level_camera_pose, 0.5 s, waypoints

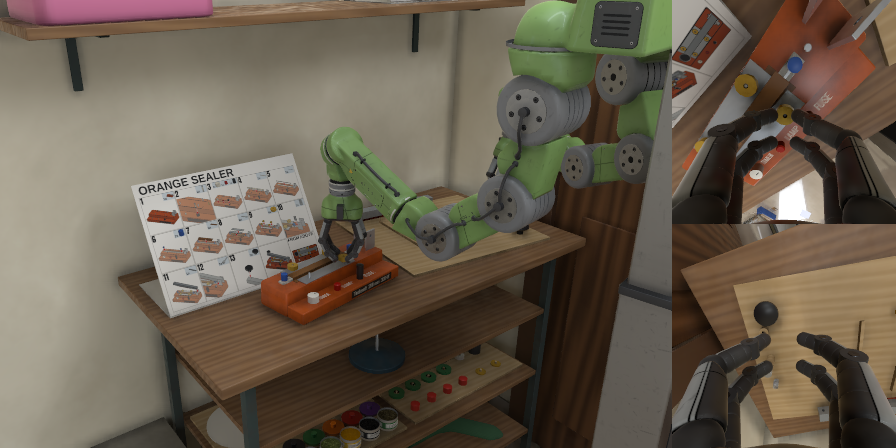R 468 581 1646, 0 100 0, -93 0 -36, 28, tips 18 -22 146, 18 22 146, -18 22 147, -18 -22 147. L 9 623 1329, 0 100 0, 99 0 -12, 14, tips 18 15 146, 18 -15 146, -18 -15 146, -18 15 146. Base. Camera 716, 0 38 92, 100 1 0
R617645662500600500407500464028t500500500i500500500m500500500r500500500 L502656582500600500599500488014t500500500i500500500m500500500r500500500 B500500500

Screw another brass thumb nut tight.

R617645662500600500407500465028m500501500 L502656582500600500599500486002t500492497i500511495m500512495r500489495
